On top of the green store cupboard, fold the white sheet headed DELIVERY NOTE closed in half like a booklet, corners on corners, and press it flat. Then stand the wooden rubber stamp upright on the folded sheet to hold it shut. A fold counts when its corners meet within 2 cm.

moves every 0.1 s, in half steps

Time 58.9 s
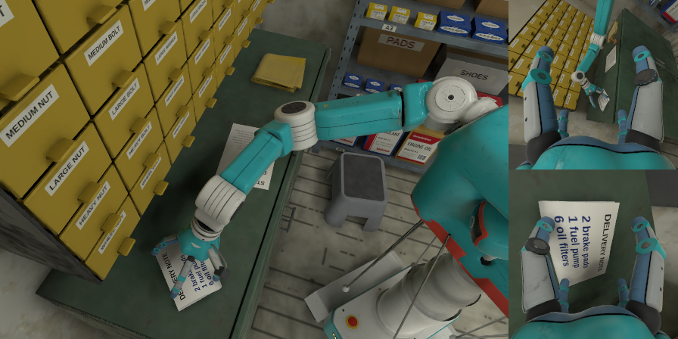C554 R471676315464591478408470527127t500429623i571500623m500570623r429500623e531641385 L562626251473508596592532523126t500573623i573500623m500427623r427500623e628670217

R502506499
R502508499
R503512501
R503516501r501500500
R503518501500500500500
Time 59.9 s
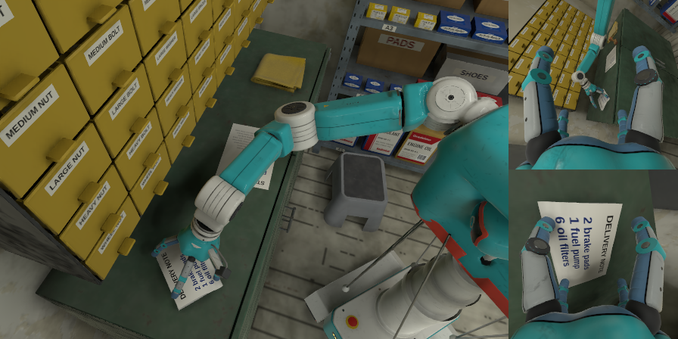C554 R471677315465591478408470525127t500429623i571500623m500570623r429500623e531641385 L562626251473508596592532523126t500573623i573500623m500427623r427500623e628670217

hold
hold
R508470504t500508500i493500500m500493500r508500500
R516442513t500513500i488500500m500488500r513500500
R527432539497500503500i489500500r512500500
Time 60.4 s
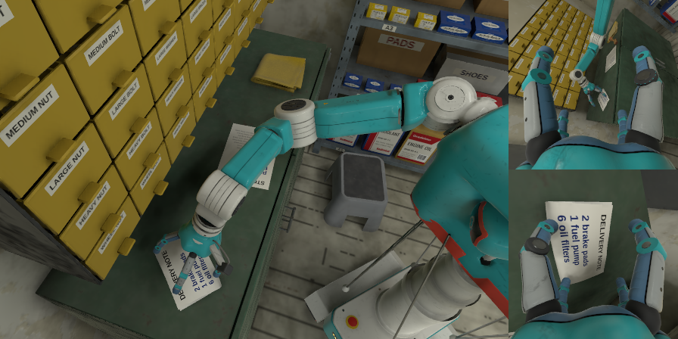C554 R472671316464591477408470525116t500436623i565500624m500565624r436500623e531639387 L562626251473508596592532523126t500573623i573500623m500427623r427500623e628670217

R539444564496502506500t500508500i489500500m500489500r512500500
R547456581496502508500t500505500i489500500m500489500r512500500
R551464586495502508500t500505500i489500500m500489500r512500500
R553470591495502508500t500505500i489500500m500489500r512500500
R553476591496502506500t500506500i489500500m500489500r512500500e544480605
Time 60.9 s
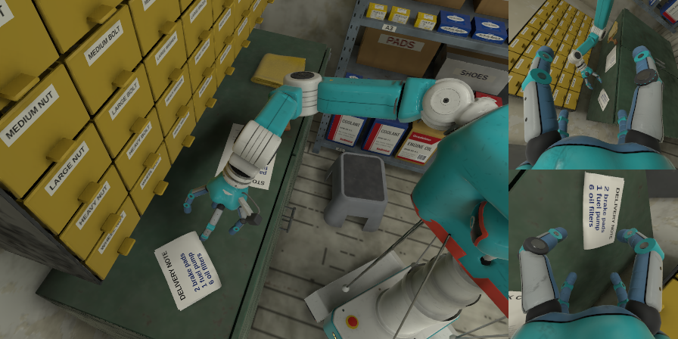C554 R484660337457587474411464528089t500446623i549500624m500549623r453500623e537638412 L562626251473508596592532523126t500573623i573500623m500427623r427500623e628670217

R553480591496502506500t500508500i489500500m500489500r511500500
R553484591496502506500t500509500i490500500m500490500r505500500
R554486593496502506500t500509500i495500500m500495500r505500500
R553488591496502506500t500509500i496500500m500496500
R548490576498502505500t500502500i495500499m500495499r505500499e581426581
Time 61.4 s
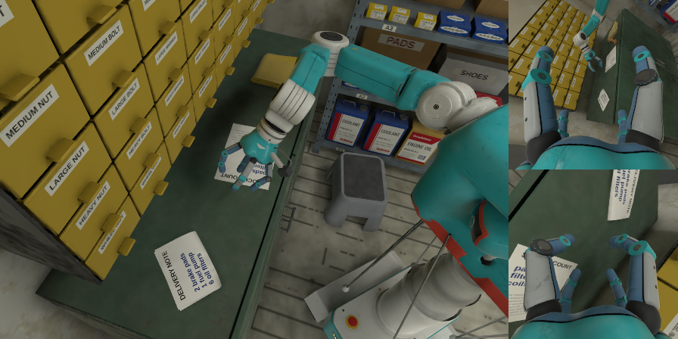C554 R498656361451582472414460532066t500459623i538500624m500537624r463500623e555627441 L562626251473508596592532523126t500573623i573500623m500427623r427500623e628669217

R540492562t500504499i490500498m500490498r509500498e568440558
R535492555499500503500t500501500i498500500m500498500r501500500e564496546
R538494563497502503500t500506499i495500499m500495499r505500499e571556542
R542490578498504505500t500501500i504500501m500504501r496500501e586574541
R548488589498504507500t500502500e602568539
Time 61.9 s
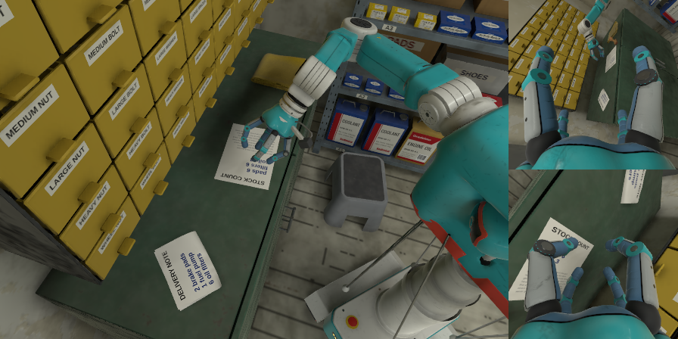C554 R509654379448580470416458534055t500464623i532500623m500531623r468500622e576629454 L562626251473508596592533523126t500573623i573500623m500427623r427500623e627669216

R551490592498504507500e613562533
R552490594498504507500m500503500e617560522
R551490592498504507500
R551492590498502507500m500501500
R551496590496502506500
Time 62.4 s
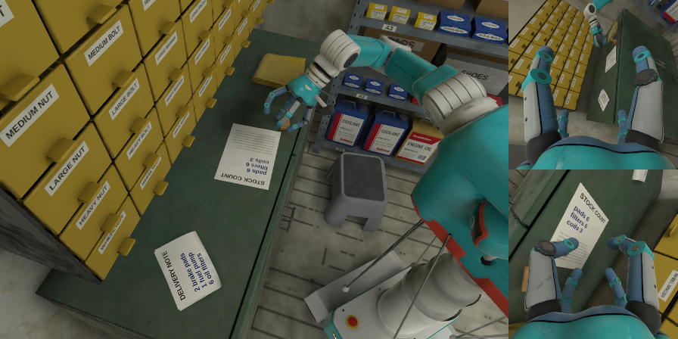C554 R523652403442575469420453537059t500464623i535500623m500536623r465500623e607645459 L563626251473508596592532523126t500573623i573500623m500427623r427500623e628669217

R549496586496502506500
R548498583496504508500
R544502578496504508500
R542506574495502510500
R535516560494500513500
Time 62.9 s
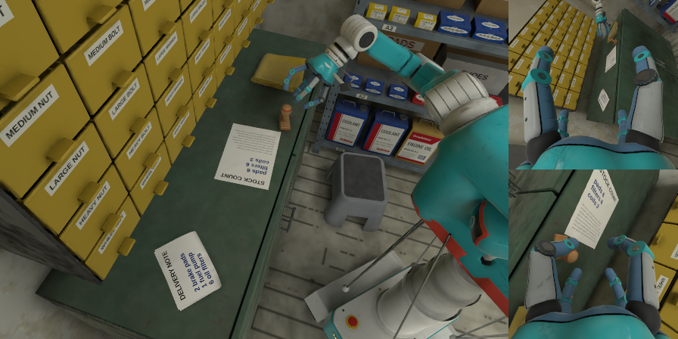C554 R536652425435568466424449541059t500464623i535500623m500536623r465500623e632654452 L563626251473508596592533523126t500573623i573500623m500427623r427500623e628669217

R526530541493500515500
R517538528493502515500
R511534517492502514500
R505522509495500508500
R501510504
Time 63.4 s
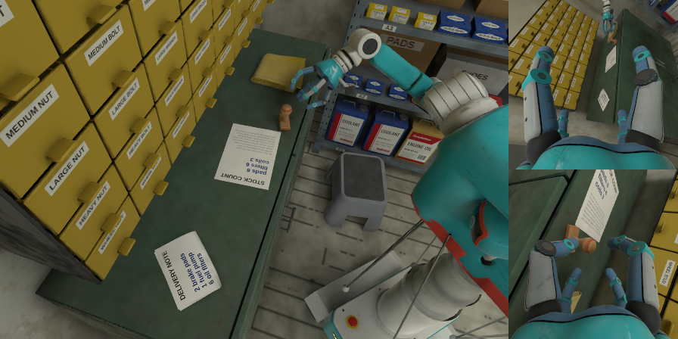C554 R540661432427557462432442545059t500464623i535500623m500536623r465500623e642665441 L563626251473508596592533523126t500573623i573500623m500427623r427500623e628669217

hold
hold
R500498500i499500500m500499500r501500500
R493506498t500502500i496500499m500497499r503500499
R486516497t500506499i490500498m500491498r509500498
R481522494t500501500i497500500m500497500r502500500
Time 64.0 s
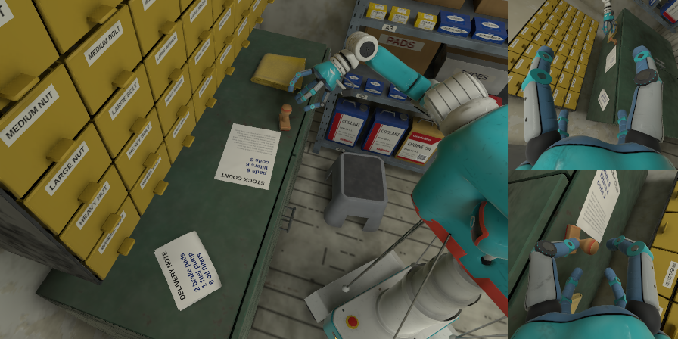C554 R538663432427557462431442544054t500466623i532500623m500533622r467500622e641666440 L563626251473508596592533523126t500573623i573500623m500427623r427500623e628669217

R478524493t500505499i492500498m500492499r508500499
R478522491t500499501i505500501m500503501r496500501e482520492
R479518491
R482512492i506500501m500505501r495500501
R484508491t500503500i499500500m500499500r501500500
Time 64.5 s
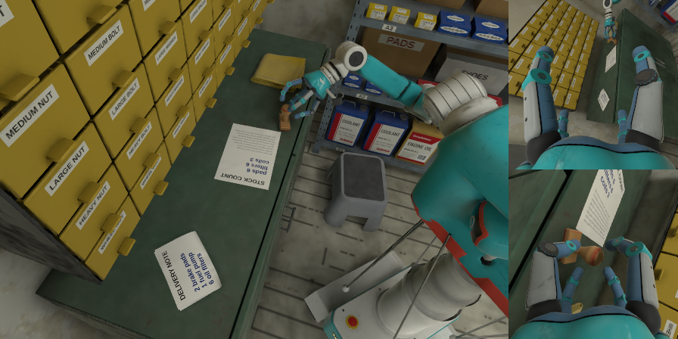C554 R533669430427558462431442544052t500467623i533500623m500532623r467500623e636670439 L563626251473508596592532523126t500573623i573500623m500427623r427500623e628669217

R487508494501500502500t500504499i494500499m500494499r506500499
R490508495t500503500i497500500m500497500r503500500
Rt500503499i496500499m500496499r504500499
Rt500508498i490500497m500490497r509500497
Rt500500501i501500501m500501501r499500501
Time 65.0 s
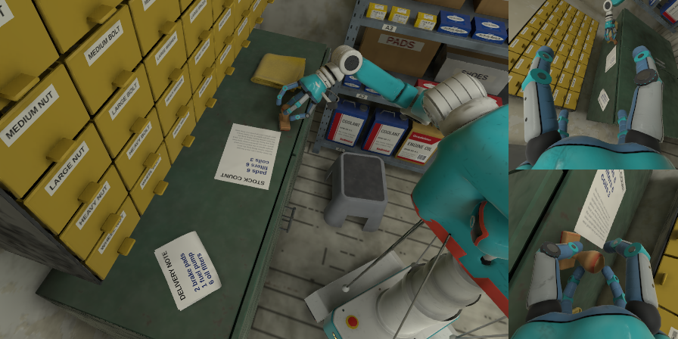C554 R530671429427557462432442544042t500472622i527500622m500527622r473500622e635671439 L563626251473508596592533523126t500573623i573500623m500427623r427500623e628669217

Rt500503501i498500501m500498501r502500501
Rt500502501i499500502m500499502r501500502
Rt500505500
Rt500505500i495500500m500495500r504500500
Rt500505500i495500500m500495500r505500500
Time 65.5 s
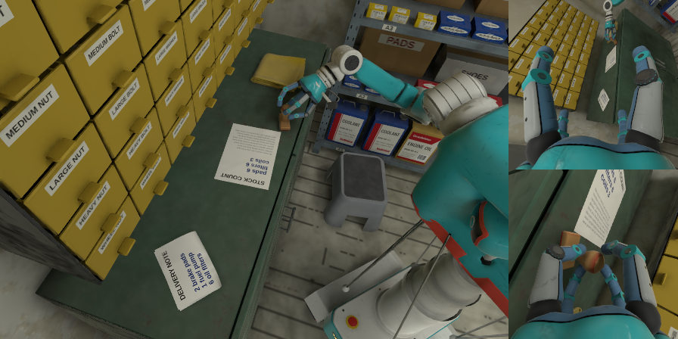C554 R530671428427557462432442544033t500477623i524500623m500523623r476500623e635671439 L563626251473508596592533523126t500573623i573500623m500427623r427500623e628669217

Rt500505500i495500500m500495500
Rt500501500i495500500m500497500r505500500
Ri495500500m500500499r499500500
Rt500505498i494500498m500493497r506500498
Rt500510496i488500494m500486494r513500494
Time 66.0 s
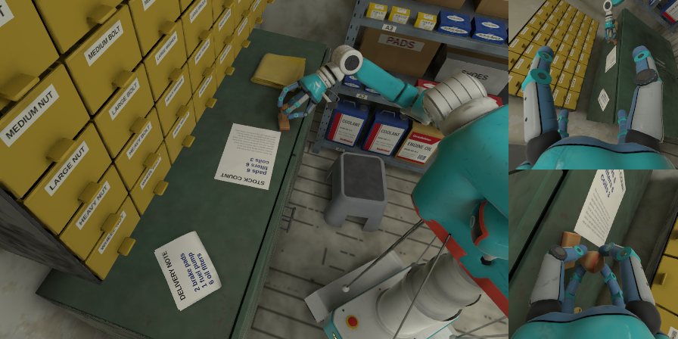C554 R530671428427557462432442544029t500479623i519500624m500521623r478500623e635671439 L563626251473508596592533523126t500573623i573500623m500427623r427500623e628669217

Rt500514494i484500491m500481491r519500491
Rm500482492
Rt500512494m500483492r517500492
Rm500484493
R500492500
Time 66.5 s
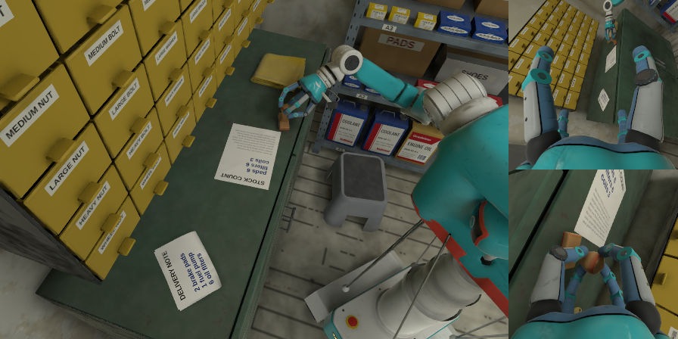C554 R530671429427557463432442544026t500481623i518500623m500520623r479500623e635671439 L563626251473508596592533523126t500573623i573500623m500427623r427500623e628669217

R500484500
R500474500
R502466499
R502460499
R500456500
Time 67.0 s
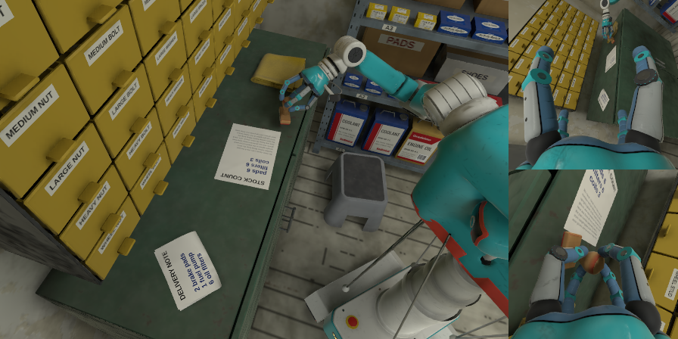C554 R530663428427557463432442544026t500481623i518500622m500520623r479500623e633668442 L563626251473508596592533523126t500573623i573500623m500427623r427500623e628669217

R500456500
R500460500
R502472499
hold
R500496500
hold
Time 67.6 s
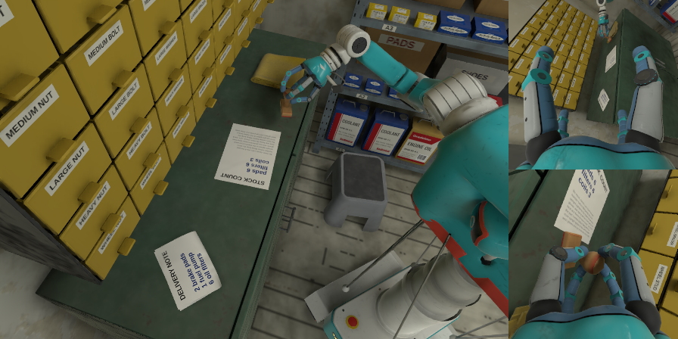C554 R530656428427557463432442544026t500481623i518500622m500520623r479500623e631664446 L563626251473508596592533523126t500573623i573500623m500427623r427500623e628669217

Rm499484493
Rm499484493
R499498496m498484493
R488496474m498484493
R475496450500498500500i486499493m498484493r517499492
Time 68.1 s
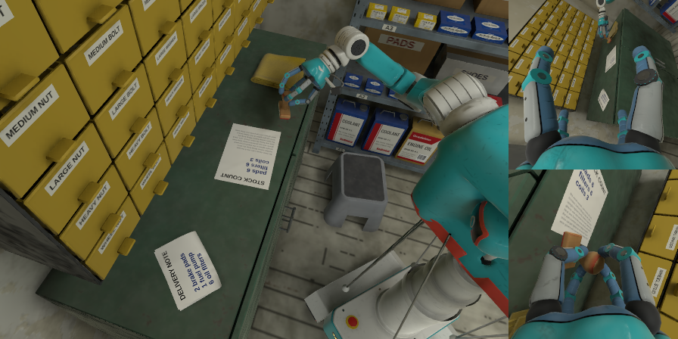C554 R528656424427557462432442544026t500481623i518500622m500520623r479500623e629664446 L563626251473508596592533523126t500573623i573500623m500427623r427500623e628669217

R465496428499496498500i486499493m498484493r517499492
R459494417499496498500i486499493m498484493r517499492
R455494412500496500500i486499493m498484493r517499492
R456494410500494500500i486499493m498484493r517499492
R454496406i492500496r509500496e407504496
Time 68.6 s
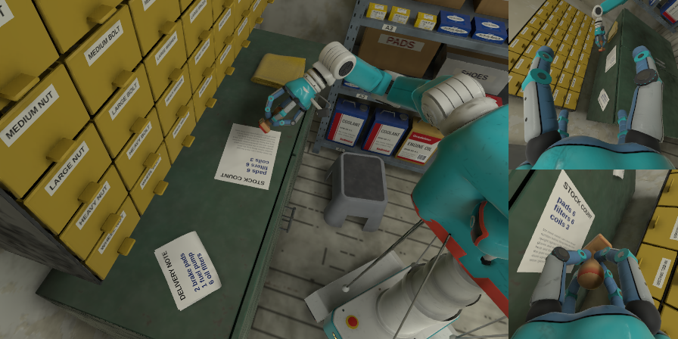C554 R516655401430559460429443541011t500487620i511500619m500510619r487500619e611665448 L563626251473508596592533523126t500573623i573500623m500427623r427500623e628669217

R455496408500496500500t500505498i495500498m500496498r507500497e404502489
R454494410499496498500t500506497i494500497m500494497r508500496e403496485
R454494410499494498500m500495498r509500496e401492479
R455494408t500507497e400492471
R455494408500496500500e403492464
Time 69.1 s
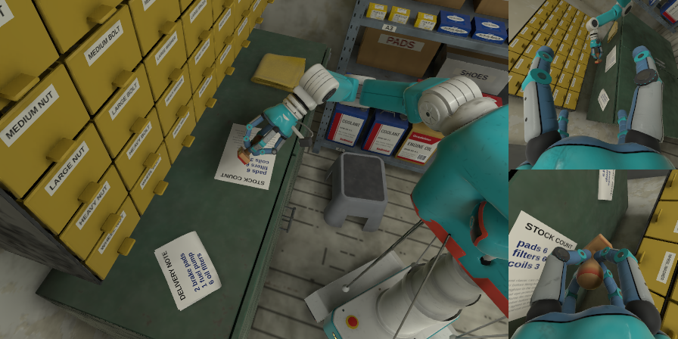C554 R504655379432560458427443538011t500487620i510500619m500511619r486500620e584664444 L562626251473508596592532523126t500573623i573500623m500427623r427500623e628670217

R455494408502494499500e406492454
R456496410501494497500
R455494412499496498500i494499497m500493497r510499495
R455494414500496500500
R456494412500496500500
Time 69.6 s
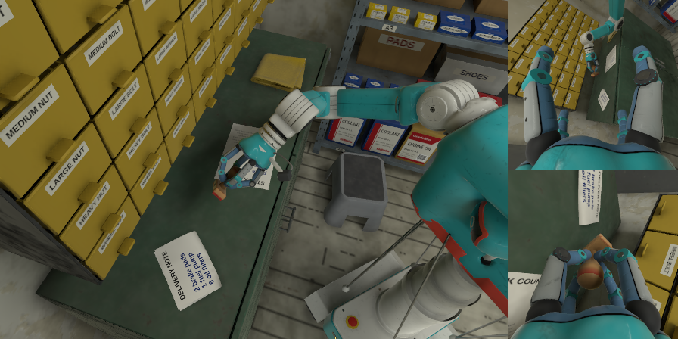C554 R490654351434561456425444534011t500487621i510500619m500511620r487500620e560661428 L562626251473508596592532523126t500573623i573500623m500427623r427500623e628669217

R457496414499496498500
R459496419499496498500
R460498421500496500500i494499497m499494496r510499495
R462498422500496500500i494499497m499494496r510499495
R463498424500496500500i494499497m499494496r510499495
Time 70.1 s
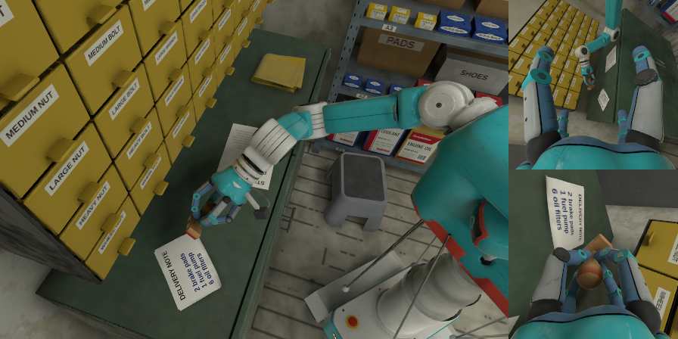C554 R479654329437562454423445531011t500487621i510500619m500511620r487500620e546660408 L562626251473508596592532523126t500573623i573500623m500427623r427500623e628669217

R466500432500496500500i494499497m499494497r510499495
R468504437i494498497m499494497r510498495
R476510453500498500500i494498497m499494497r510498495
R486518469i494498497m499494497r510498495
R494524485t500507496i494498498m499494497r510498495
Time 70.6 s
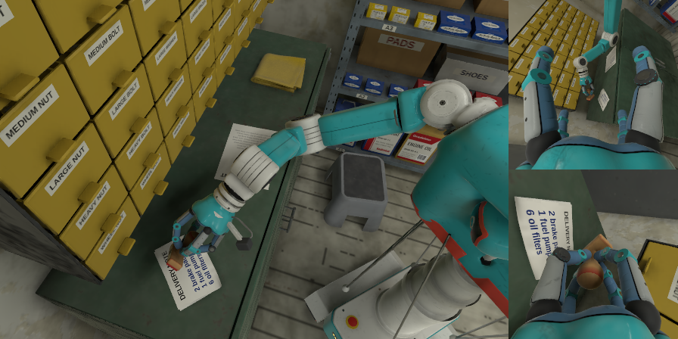C554 R472657316438563453422445530011t500487621i510500619m500511620r487500620e541659395 L562626251473508596592532523126t500573623i573500623m500427623r427500623e628669217

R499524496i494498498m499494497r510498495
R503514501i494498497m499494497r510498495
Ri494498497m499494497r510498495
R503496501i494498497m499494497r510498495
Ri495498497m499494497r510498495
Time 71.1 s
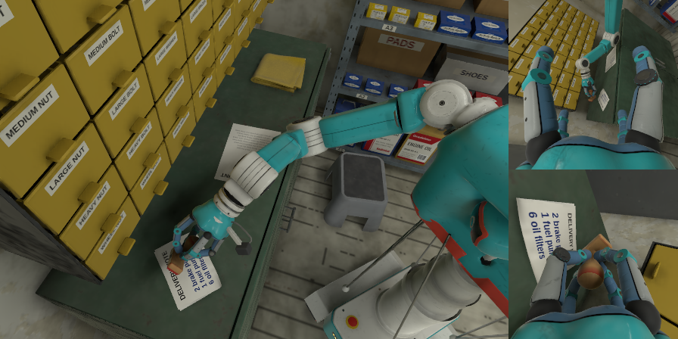C554 R472661315438563453422445530011t500487621i510500620m500511620r487500620e542661394 L562626251473508596592532523126t500573623i573500623m500427623r427500623e628669217

R501496502502500499500i495498497m499494497r510498495
R502498499506500493500i495498497m499494497r510498495
R503500497512500485500i494498497m499494497r510498495
R502504493516500479500i494498497m499494497r510498494
R502504493519500476500i495498497m499494497r510498494
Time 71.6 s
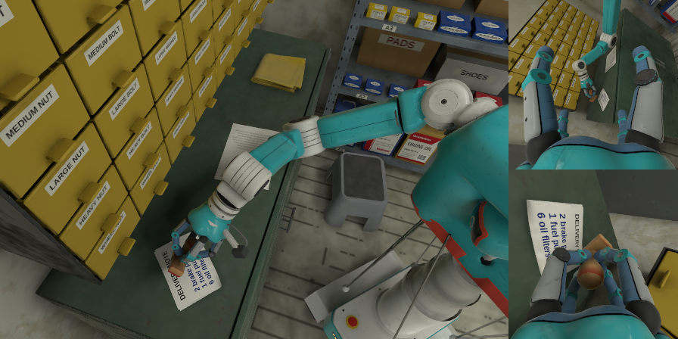C554 R472663314446574459416452525011t500487621i510500619m500511620r487500620e539657391 L562626251473508596592532523126t500573623i573500623m500427623r427500623e628669217

R502504493520500473500i495498497m499494497r510498494
R502504493522500473500i495497497m499494497r510498495
R502506493522500473500i495497497m499494497r510498495
R502506493520500473500i495497498m499494497r510497495
R502506493520500473500i495497498m499494497r510497495
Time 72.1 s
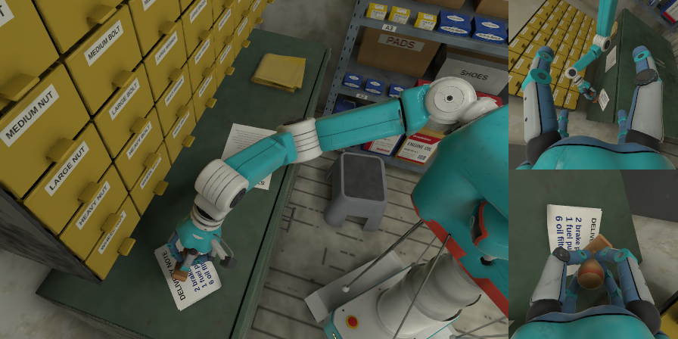C554 R473665313468591475406472517011t500487621i511500619m500511620r487500620e533646379 L562626251473508596592532523126t500573623i573500623m500427623r427500623e628670217

R502504493522500473500i495497498m499495498r510497495
R502504493521500475500i494497498m499495498r510497495
R502504493519500478500i494497498m499495498r510497495
R502504495518502479500i494497497m499494497r510497495
R502502495515502482500i495497497m499494497r510497495
